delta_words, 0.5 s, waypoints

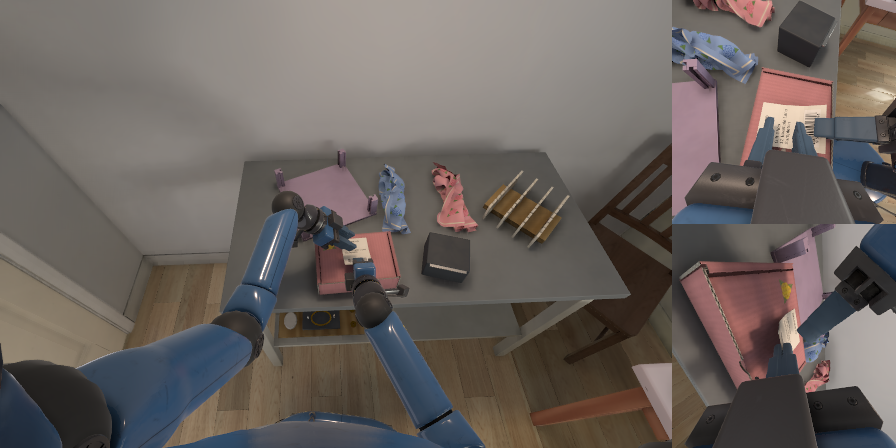R 61 785 431, -8 57 82, -5 -82 57, 0. L 37 767 491, 67 74 6, 9 0 -100, 29. Base. Camera 891, 0 81 58, 100 0 0

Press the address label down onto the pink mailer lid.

R down 16 near 4 close 1 L right 20 down 35 away 1 tipaway 0 B500500500
